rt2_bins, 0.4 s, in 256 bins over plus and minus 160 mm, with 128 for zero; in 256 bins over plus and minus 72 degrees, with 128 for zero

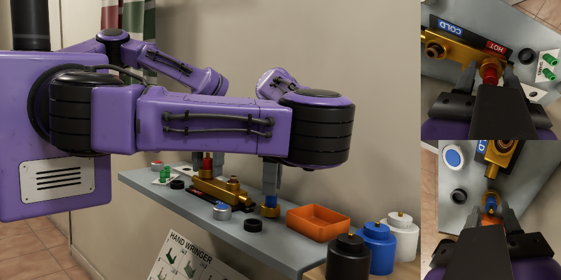R 491 -157 71, 0 0 -100, 82 58 0, 42. L 457 45 64, 0 0 -100, -28 96 0, 55. Base. Camera -95 -771 347, 55 81 -21, 83 -56 3

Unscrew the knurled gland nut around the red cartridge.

0 128 128 136 128 128 128 140 128 128 128 128 128 128 106 128 128 128
